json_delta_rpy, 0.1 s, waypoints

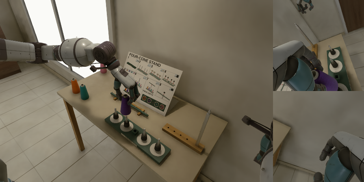R 776 -497 242, -1 -1 -100, 100 0 -1, 20, tips 24 30 133, 25 87 135, 9 54 93. L 567 58 227, -2 -2 -100, -49 87 0, 32, tips 21 -30 153, 33 -82 154, 9 -82 154. Base. Camera 204 -492 789, 49 62 -61, 79 -61 1

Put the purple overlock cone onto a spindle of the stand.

{"right": {"position": {"x": -0.2, "y": 1.2, "z": 0.6}, "rotation": {"roll": 0.5, "pitch": -0.3, "yaw": -0.3}, "grip": 0.18, "thumb": {"thumb_x": 0.1, "thumb_y": -0.6, "thumb_z": -0.3}, "index": {"index_x": -0.4, "index_y": 0.0, "index_z": -0.1}, "middle": {"middle_x": 0.0, "middle_y": -0.1, "middle_z": -0.7}}, "left": {"position": {"x": -1.2, "y": -5.1, "z": -13.1}, "rotation": {"roll": -0.2, "pitch": -0.2, "yaw": 0.0}, "grip": 0.14, "thumb": {"thumb_x": 1.3, "thumb_y": -14.4, "thumb_z": -2.8}, "index": {"index_x": -1.0, "index_y": 7.0, "index_z": -1.6}, "middle": {"middle_x": -0.2, "middle_y": 7.8, "middle_z": -2.9}}, "base": {"forward": -0.1, "left": 0.3, "turn_left": 0.0}}
